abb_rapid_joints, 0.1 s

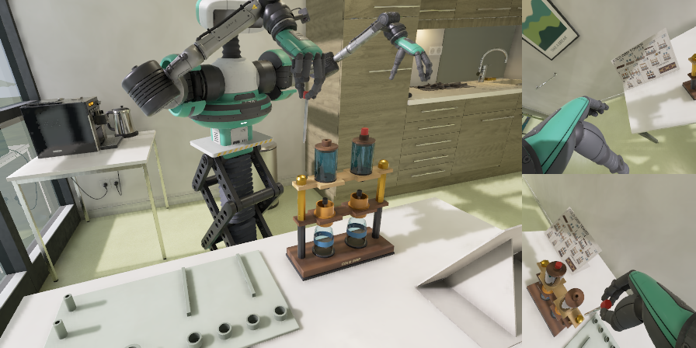R joints 96 37 -59 109 68 -104 58, 473 -93 1222, -2 -1 -100, 100 6 -2, 10, tips 15 34 124, 24 59 125, 6 58 125, -10 43 56, -22 41 51. L joints 88 98 -56 103 93 -81 6, 410 489 1205, 0 0 -100, -100 1 0, 96, tips 15 12 123, 21 -106 124, 4 -106 125, -13 -107 122, -28 -104 102. Torso joints 307. Base. Camera 952 -597 1309, -74 55 -38, 62 79 -5
T_ROB_R: MoveAbsJ [95.6,37.4,-59.1,109.3,67.7,-104.5,58.4], vmax, fine, tool0;
T_ROB_R: g_MoveTo 9.5;
T_ROB_R: Set_thumb [15.3,33.7,124.0];
T_ROB_R: Set_index [23.8,58.7,125.3];
T_ROB_R: Set_middle [6.1,57.8,125.1];
T_ROB_R: Set_ring [-10.0,42.7,56.1];
T_ROB_R: Set_little [-21.7,41.5,51.1];
T_ROB_L: MoveAbsJ [87.8,97.6,-55.8,103.0,93.4,-80.9,6.4], vmax, fine, tool0;
T_ROB_L: g_MoveTo 96.0;
T_ROB_L: Set_thumb [15.1,12.0,123.1];
T_ROB_L: Set_index [21.1,-105.7,124.2];
T_ROB_L: Set_middle [4.0,-106.2,125.3];
T_ROB_L: Set_ring [-12.5,-106.9,121.6];
T_ROB_L: Set_little [-28.1,-104.4,102.2];
Set_torso [306.8];
Set_base [0.0,0.0,0.0];

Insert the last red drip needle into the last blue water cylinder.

T_ROB_R: MoveAbsJ [97.5,31.6,-59.8,103.5,66.6,-104.3,57.6], vmax, fine, tool0;
T_ROB_R: g_MoveTo 0.0;
T_ROB_R: Set_thumb [15.5,47.2,119.9];
T_ROB_R: Set_index [22.5,51.8,123.1];
T_ROB_R: Set_middle [5.6,52.3,123.0];
T_ROB_R: Set_ring [-10.5,42.2,56.5];
T_ROB_R: Set_little [-21.0,40.6,51.9];
T_ROB_L: MoveAbsJ [87.9,97.6,-55.7,103.1,93.5,-81.0,6.4], vmax, fine, tool0;
Set_base [0.1,0.0,0.0];
